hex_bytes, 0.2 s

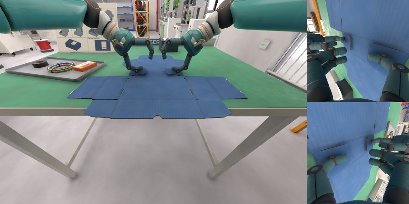R 59 152 432, -75 67 0, -67 -75 0, 48, tips 0 -33 132, 12 32 131, -12 32 131. L -26 152 431, 74 67 1, -67 74 1, 46, tips 0 32 130, 12 -31 130, -12 -31 130. Base. Head 0 40. Camera 197, 0 64 77, 100 0 0

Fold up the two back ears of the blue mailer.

7FD84778484B8018099D48008008008008008008008008008047BE77C7938007F797F800800800800800800800800800800800800800800
